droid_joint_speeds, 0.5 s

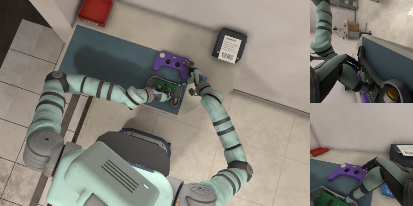R joints 25 39 -37 99 61 -40 67, 492 -93 54, 0 76 -65, 100 -1 -1, 59, tips 13 -11 103, 13 85 105, 5 36 63. L joints 49 33 -78 110 27 -52 12, 404 -35 26, 64 -2 -77, 3 100 0, 37, tips 12 -6 105, 12 -73 105, 5 -37 59. Torso joints 343. Base. Camera 149 -66 1204, 16 4 -99, 31 -95 1

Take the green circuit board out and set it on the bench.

[-0.25, 0.23, 0.10, 0.28, 0.08, 0.14, -0.03, 0.26, 0.000, 0.000, 0.000, 0.000, 0.000, 0.000, 0.000, 0.000, 0.000, 0.04, 0.04, 0.03, 0.08, 0.08, -0.08, 0.03, 0.73, 0.000, 0.000, 0.000, 0.000, 0.000, 0.000, 0.000, 0.000, -0.006, 0.000, 0.000, 0.000, 0.000]
